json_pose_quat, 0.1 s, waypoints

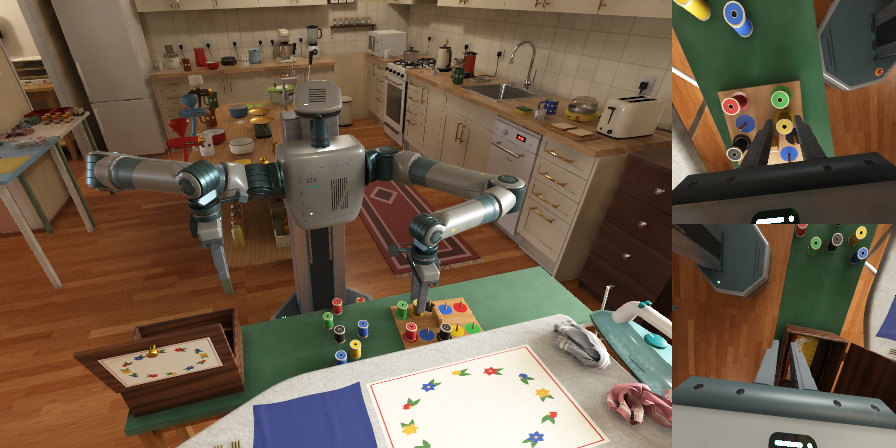R 455 -367 1036, 0 1 -100, 100 1 0, 20. L 543 155 849, 0 0 -100, -99 13 0, 40. Base. Camera 1237 -273 1633, -81 22 -54, 28 96 -3
{"right": {"position": [0.455, -0.367, 1.036], "rotation": [0.003, -0.702, -0.712, -0.005], "gripper": 0.020}, "left": {"position": [0.543, 0.155, 0.849], "rotation": [0.002, -0.660, 0.751, 0.000], "gripper": 0.040}, "base": [0.000, 0.000, 0.000]}

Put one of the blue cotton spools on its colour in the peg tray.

{"right": {"position": [0.455, -0.368, 1.036], "rotation": [0.004, -0.705, -0.709, -0.007]}, "left": {"position": [0.543, 0.151, 0.877], "gripper": 0.043}}
